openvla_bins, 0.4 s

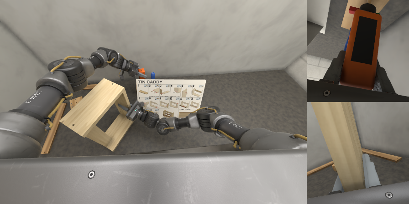R -193 11 677, -88 -43 20, 48 -74 47, 18. L -68 -202 801, 73 19 66, -26 -81 52, 42. Base. Camera 765, 0 -53 -85

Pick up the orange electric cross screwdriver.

128 127 127 128 128 128 0 128 126 125 128 129 128 74 128 128 128
